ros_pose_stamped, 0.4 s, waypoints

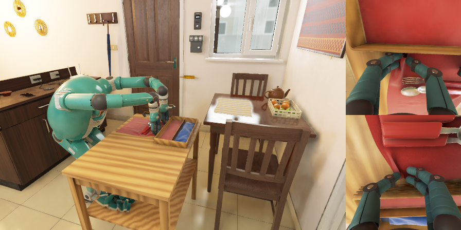R 624 -72 777, 4 0 -100, 0 100 0, 12, tips 0 -15 145, 12 15 146, -12 13 146. L 628 89 777, 5 0 -100, 0 -100 0, 9, tips 0 13 145, 12 -10 147, -12 -16 146. Base. Camera 1073 -1063 1356, -29 87 -39, 95 31 -1
right_pose: {position: {x: 0.6245, y: -0.0716, z: 0.7767}, orientation: {x: -0.002, y: 1.000, z: 0.001, w: 0.018}}
right_gripper: {position: 0.0117}
right_thumb: {thumb_x: 0.0000, thumb_y: -0.0148, thumb_z: 0.1450}
right_index: {index_x: 0.0115, index_y: 0.0151, index_z: 0.1458}
right_middle: {middle_x: -0.0115, middle_y: 0.0127, middle_z: 0.1465}
left_pose: {position: {x: 0.6281, y: 0.0887, z: 0.7771}, orientation: {x: 1.000, y: -0.001, z: 0.025, w: 0.001}}
left_gripper: {position: 0.0089}
left_thumb: {thumb_x: 0.0000, thumb_y: 0.0130, thumb_z: 0.1455}
left_index: {index_x: 0.0115, index_y: -0.0098, index_z: 0.1470}
left_middle: {middle_x: -0.0115, middle_y: -0.0162, middle_z: 0.1461}
base: {forward: 0.0000, left: 0.0000, turn_left: 0.000}

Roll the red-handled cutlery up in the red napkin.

right_pose: {position: {x: 0.6246, y: -0.0671, z: 0.7738}, orientation: {x: -0.002, y: 1.000, z: 0.001, w: 0.017}}
right_gripper: {position: 0.0003}
right_thumb: {thumb_x: 0.0000, thumb_y: -0.0087, thumb_z: 0.1455}
right_index: {index_x: 0.0115, index_y: 0.0097, index_z: 0.1465}
right_middle: {middle_x: -0.0115, middle_y: 0.0052, middle_z: 0.1465}
left_pose: {position: {x: 0.6288, y: 0.0849, z: 0.7736}, orientation: {x: 1.000, y: -0.001, z: 0.024, w: 0.003}}
left_gripper: {position: 0.0004}
left_thumb: {thumb_x: 0.0000, thumb_y: 0.0053, thumb_z: 0.1455}
left_index: {index_x: 0.0115, index_y: -0.0013, index_z: 0.1469}
left_middle: {middle_x: -0.0115, middle_y: -0.0105, middle_z: 0.1471}
base: {forward: 0.0002, left: -0.0002, turn_left: 0.000}
